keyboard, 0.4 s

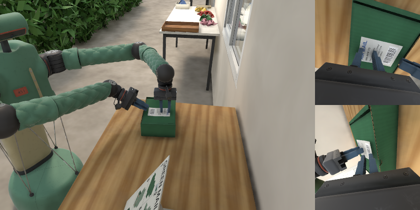R -62 648 1011, 86 50 -6, -50 87 4, 10. L 39 662 1005, 2 100 0, -100 2 7, 28. Base. Camera 753, 0 53 85, 100 0 0

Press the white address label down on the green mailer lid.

R> a57 r26 s36 j9 z40 L> a13 r13 z20
